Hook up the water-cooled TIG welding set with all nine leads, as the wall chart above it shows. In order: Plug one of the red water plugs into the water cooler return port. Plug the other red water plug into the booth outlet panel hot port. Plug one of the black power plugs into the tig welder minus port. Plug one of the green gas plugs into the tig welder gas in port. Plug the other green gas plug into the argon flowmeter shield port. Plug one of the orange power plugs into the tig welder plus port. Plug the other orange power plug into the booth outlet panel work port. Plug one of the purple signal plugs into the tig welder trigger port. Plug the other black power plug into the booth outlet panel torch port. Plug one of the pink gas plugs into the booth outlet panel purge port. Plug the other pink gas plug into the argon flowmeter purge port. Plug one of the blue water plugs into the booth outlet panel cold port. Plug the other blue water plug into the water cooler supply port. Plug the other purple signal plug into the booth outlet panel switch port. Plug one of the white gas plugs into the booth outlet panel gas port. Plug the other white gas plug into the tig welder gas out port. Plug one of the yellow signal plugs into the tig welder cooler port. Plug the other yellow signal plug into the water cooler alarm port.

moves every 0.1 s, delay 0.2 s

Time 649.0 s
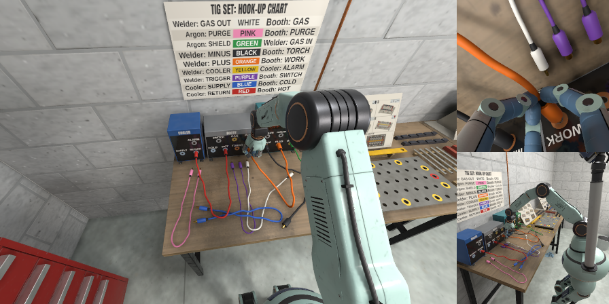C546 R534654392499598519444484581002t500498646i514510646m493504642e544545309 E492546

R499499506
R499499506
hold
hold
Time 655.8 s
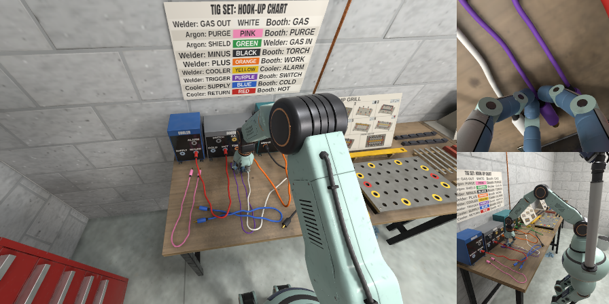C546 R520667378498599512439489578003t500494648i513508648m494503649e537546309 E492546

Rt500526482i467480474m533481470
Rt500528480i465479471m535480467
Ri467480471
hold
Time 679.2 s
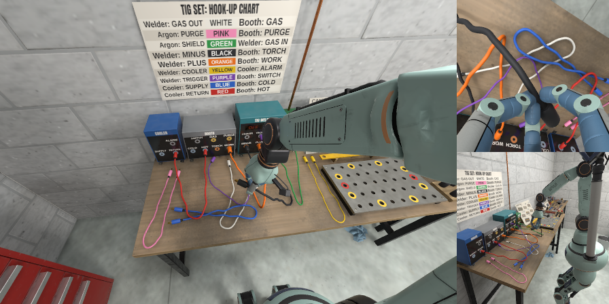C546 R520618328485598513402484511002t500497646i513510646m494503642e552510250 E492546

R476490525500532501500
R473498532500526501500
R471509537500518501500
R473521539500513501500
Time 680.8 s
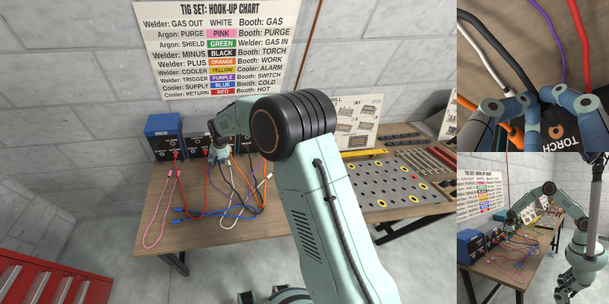C546 R492653380495598520430482569001t500497646i513509646m494503642e526544303 E492546

hold
hold
R500499504496506499500
R500498508493510499500
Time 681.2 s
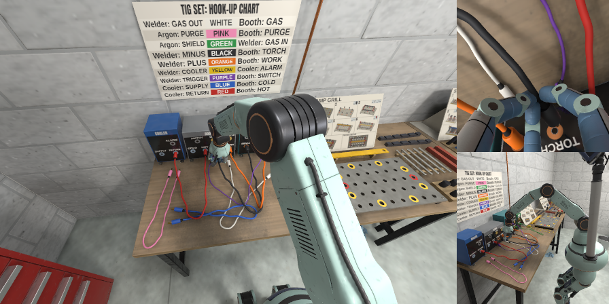C546 R492654382494598521430481569001t500497646i513509646m494503642e526545304 E492546

R500498507494507500500
R500499505
R500499504
R500500504
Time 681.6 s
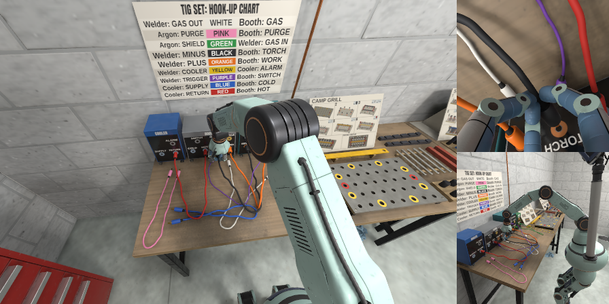C546 R492653384497599513437487576001t500497646i513509646m494503642e525549307 E492546

R499500505
R499500506
R499500506
R500500505
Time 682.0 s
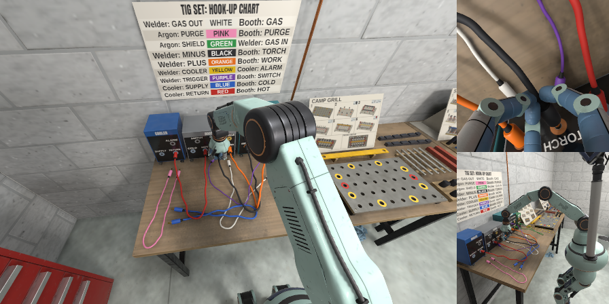C546 R492653386497599513437487576001t500497646i514509646m494503642e525551308 E492546

R500500505
R499500505
hold
hold
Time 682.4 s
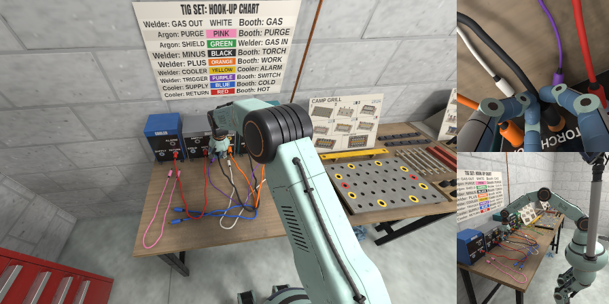C546 R492653388497599513437488576001t500497646i514509646m494503642e525553310 E492546

hold
R499500506
R499500510
R499500512
R498500512
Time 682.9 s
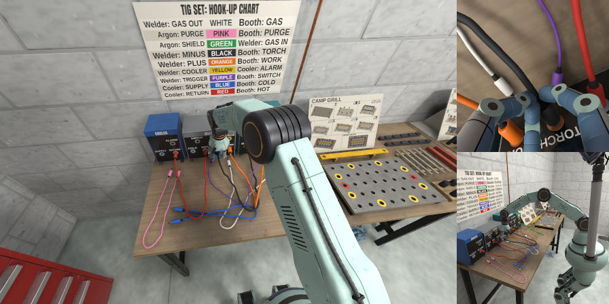C546 R491653390497599513436488576001t500496646i514509647m494503642e524554311 E492546

R498499513
R498499514t500527481
R498499514502501500500
R499500509
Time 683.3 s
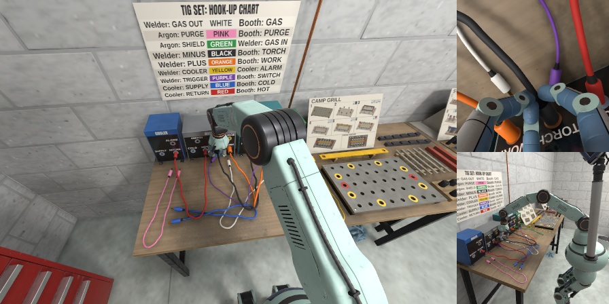C546 R491653392497599512436489576002t500494647i514506647m494501641e524557313 E492546

R499498504
R500498500
R501498497
R501498496
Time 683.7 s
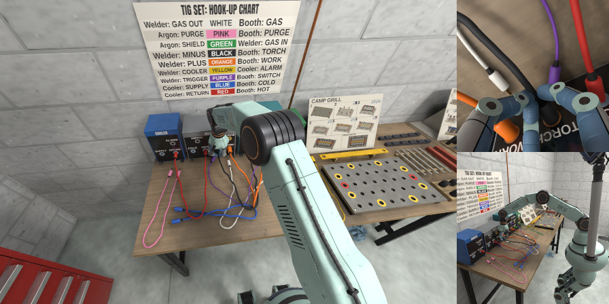C546 R491654392497599513437488576002t500495647i514506646m494501641e524556312 E492546

R500498497
hold
hold
R500499499
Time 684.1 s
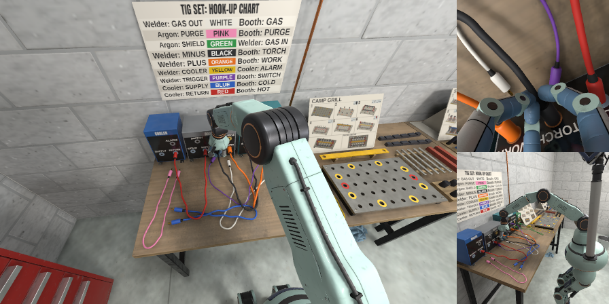C546 R491653391497599514437487577001t500496646i514507646m494502642e524554310 E492546

hold
R500499499
hold
Rt500524483i469483477m520490485
Rt500512491i479489487m510495493
Rt500493498i495498497m496504502
Rt500484500i503503500m489508505
Rt500483500i503504500m487510505
Rt500485501i503504500m489508505
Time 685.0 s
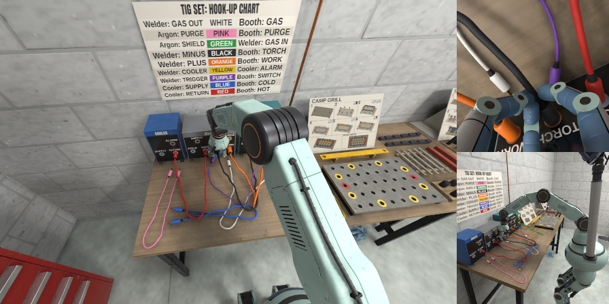C546 R491653391497599514437487577008t500490645i516507646m491504642e524554310 E492546

Rt500494500i502502500m492506503
Rt500500501m496505502
R500501500t500503500
R500500498
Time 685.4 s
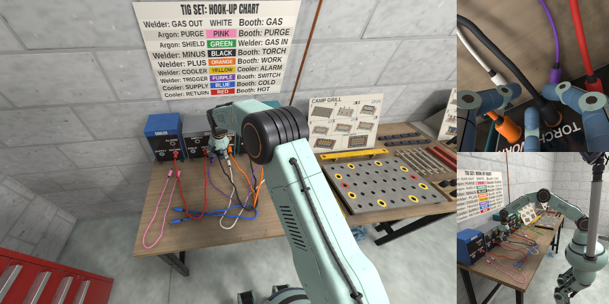C546 R491653391497599514437487577028t500477646i518511646m480511647e524554310 E492546

R500499497
R500498495m501501500
R501496494m502500499
R501490493m503499499
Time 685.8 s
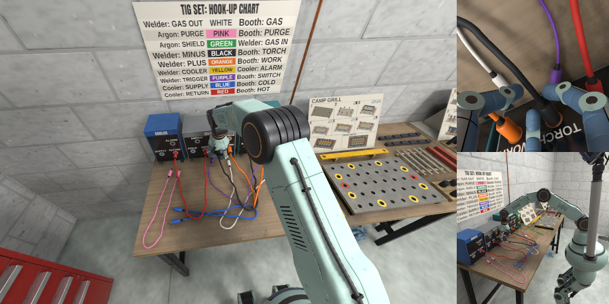C546 R491653389497599514437487577028t500479646i518511646m479513648e525553309 E492546

R499485491500499500500m503498499
R492481485m502497499
R482483482499496499500
R471491483499489498500
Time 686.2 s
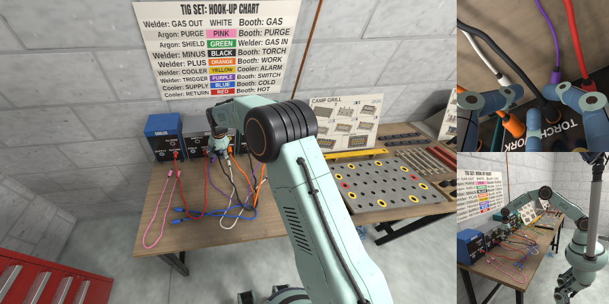C546 R490647385497599514436487576026t500479646i518511646m482512647e525547305 E492546

R462499486499483497500
R455503486499482497500
R451505485499482498500
R450504484499482498500
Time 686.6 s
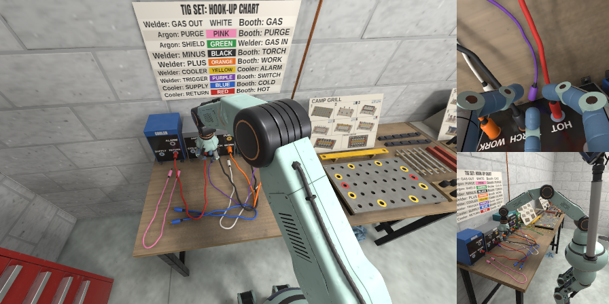C546 R475645378498599512421491561025t500479646i518511646m482510646e517548303 E492546

R449504484499481498500
R449505484499482498500
R450506484499482498500
R450506485499482498500
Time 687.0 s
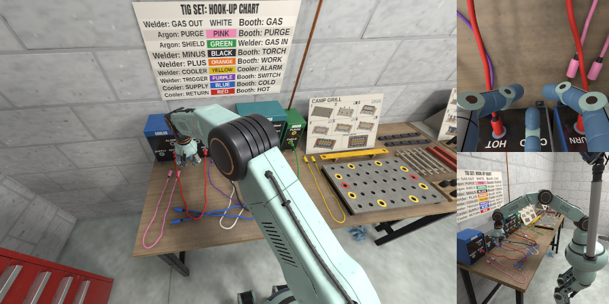C546 R453647371498599510407495537025t500479646i518511646m482510646e506557302 E492546

R453505486498483498500
R461505488498486498500
R471504491499490499500
R480503494500493499500
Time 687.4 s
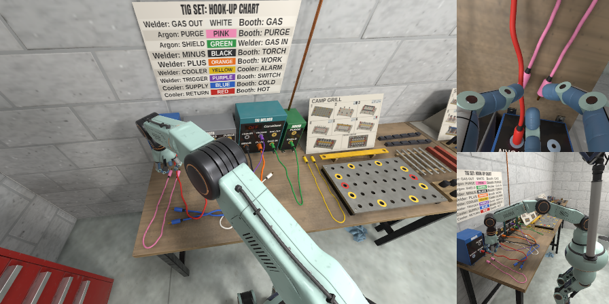C546 R433649365500600507401499514025t500479646i518511646m482510646e494571300 E492546

R488501497500496500500
R495501499500498500500
hold
hold
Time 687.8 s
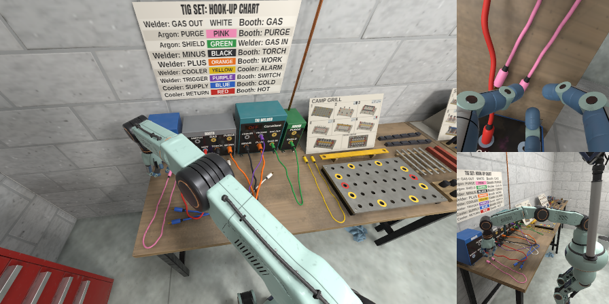C546 R427650363500600507400500506025t500479646i518511646m482510646e490579299 E492546

hold
hold
R511502503
R521508506
R520522506
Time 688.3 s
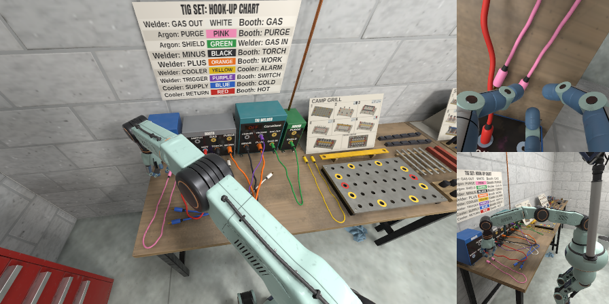C546 R429650364501600507400500506025t500479646i518511646m482510646e491577300 E492546

R514536503
R510535501
R509524501
R506514501
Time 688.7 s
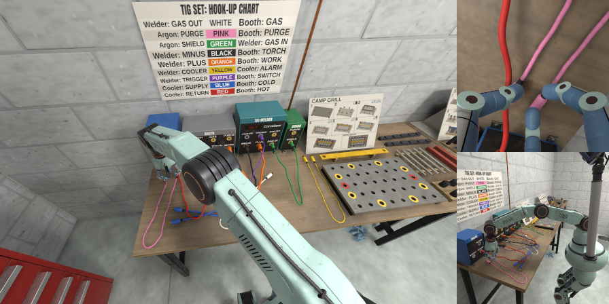C546 R436663365501600507400500506025t500480646i518511646m482510646e494575302 E492546

R503509500
Rt500499501
R500502500
hold
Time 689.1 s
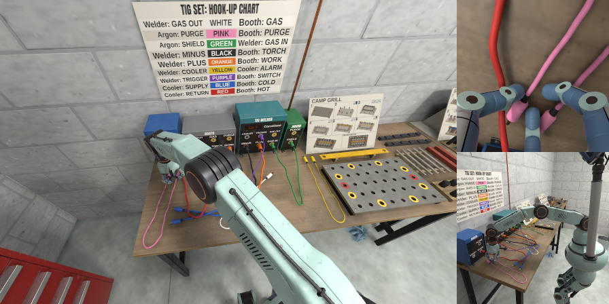C546 R437667366501600507400500506025t500480646i518511646m482510646e494576303 E492546

hold
R501500499501500500500t500505500i497498500m504498500
R502500498503500500500
R503500498505500500500t500505500i496498500
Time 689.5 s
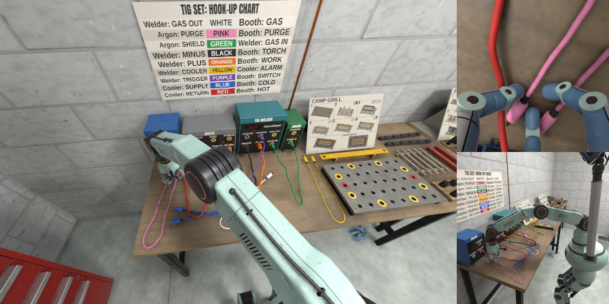C546 R438667366501600508400500506024t500481647i518511646m482510646e494575302 E492546

R502500499506500500500t500505500i496498500m504498500
R501500499505500500500t500499500i496498500m499500500
R500500499504500500500t500499500i497497500m499500500
Ri496497500
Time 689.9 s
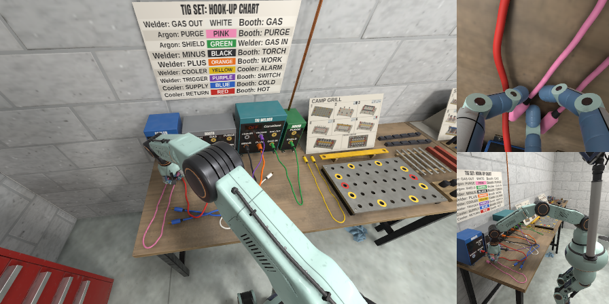C546 R438667365501599515400500506015t500486647i513508646m485509647e495570300 E492546

Ri496497500
Ri496498500
Ri495497500
Ri495497500
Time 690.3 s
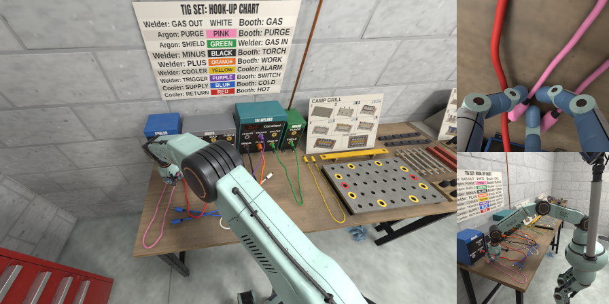C546 R438667365501599517400500506014t500485647i510506647m484509647e495569300 E492546

Ri495497500
Ri494497499
Ri494496499
Rt500502499i497498498m502499499
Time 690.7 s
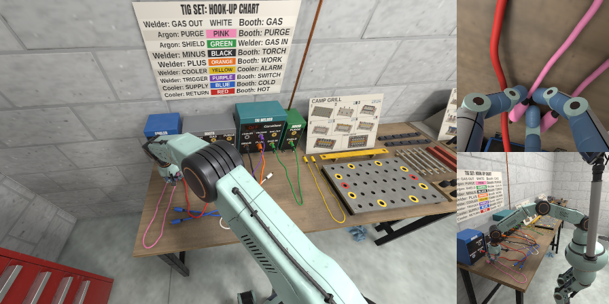C546 R438667365501599517400500506012t500484647i506504648m484509647e495569300 E492546

Rt500512495i485491490m514492493
Rt500521489i475485479m525485484
R500500499500498500500t500523487i472483475m525485482
R498499497500495500500t500515492i479487484m512492493
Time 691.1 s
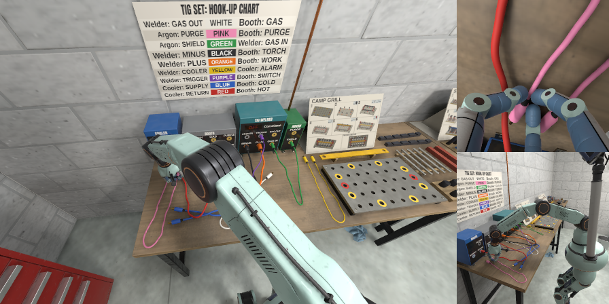C546 R438667365501599517400500506002t500487646i504503647m493505643e495569300 E492546

R496498494500491500500t500510495i485490489m504496497
R494496492500488500500t500506498i490493494m499499501
R495493492500489500500t500505498i491494495m498500501
R496490494500492500500t500506497i490494494m499499500
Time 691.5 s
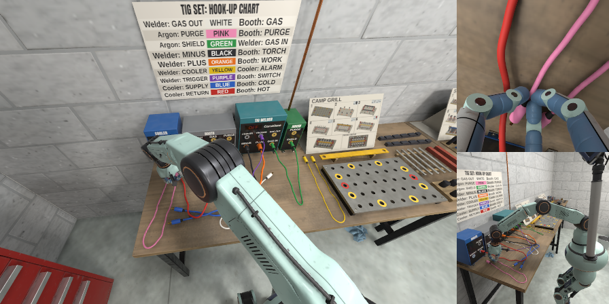C546 R437666363499599517400500494002t500487646i505504647m494505643e495567299 E492546

R497488497500496500500t500508497i489492493m502498499
R499488499t500509496i488492492m504497498
R500491500i487491491m505496497
Rt500510495i485490490m506495496
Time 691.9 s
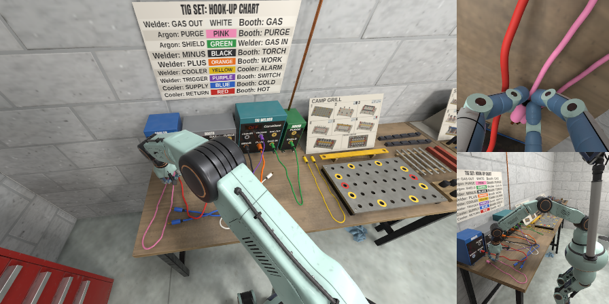C546 R436661361498598517401500487003t500487647i504504648m492506644e495564297 E492546

Rt500511494i484490489m507495496
R500500500t500509496i487491492m504497498
Rt500506497i491493494m500499500
R500491496
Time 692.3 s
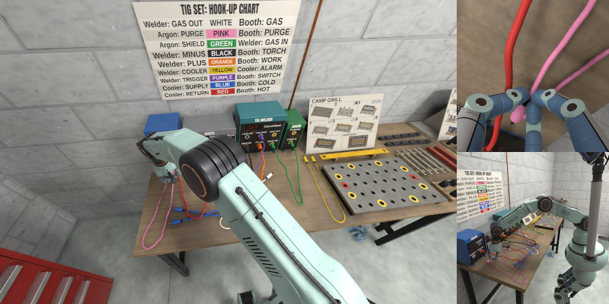C546 R436660361498599517401500487002t500487647i504504648m493505643e495563297 E492546

R500478491t500507497i489493493m502498499
R502465485t500508496i488492492m503497498
R504457480500501500500t500509496i487491492m504496498
R507453478t500510496i486491491m505496497
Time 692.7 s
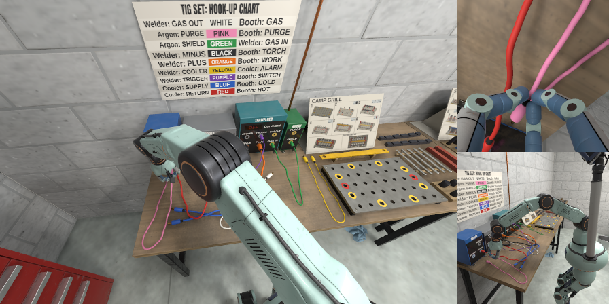C546 R436652357497598517401500487003t500487647i504504648m492506644e497556294 E492546

R511452477499501500500t500511495i485490490m506495496
R516453478t500512494i484489488m508495495
R519455478499502499500t500510495i486490490m506496497
R522456477t500511495i485490490m506495497
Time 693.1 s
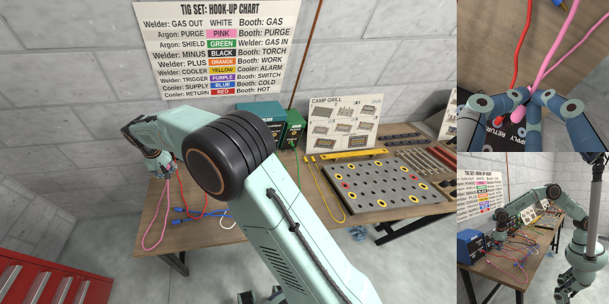C546 R441632348497598517401499488002t500487647i504504648m493505644e505540285 E492546

R525458477499502499500i484489489m507494496
R529460477t500512494i482488488m508494495
R532462478498501499500t500513493i481487487m509493494
R535463480498502499500t500514493i480487486m510493493
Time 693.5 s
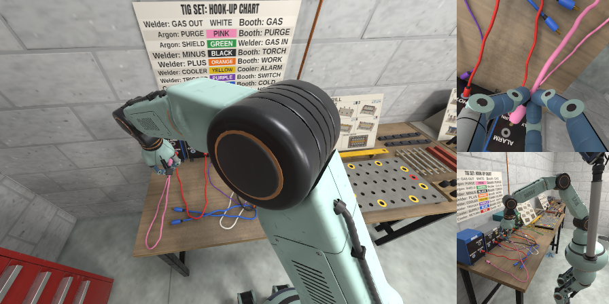C546 R451614338498599517400499491002t500487647i504504648m493505644e517526275 E492546

R537465483t500515492i479486484m511492492
R541469487499502500500t500516491i478486483m512492491
R545473492t500517491i477485482m513491491
R548481500499501499500t500518490i476485481m514491490
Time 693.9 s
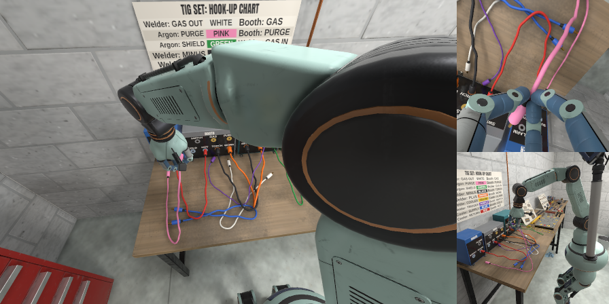C546 R467599330498599516400499493001t500487647i504504648m494505644e532516265 E492546

R551488509t500519490i475484480m515490490
R550498517t500519489i474484479m515490489
R547505523t500520489i473483478m516489488
R543513529t500521488i472483477m517489487
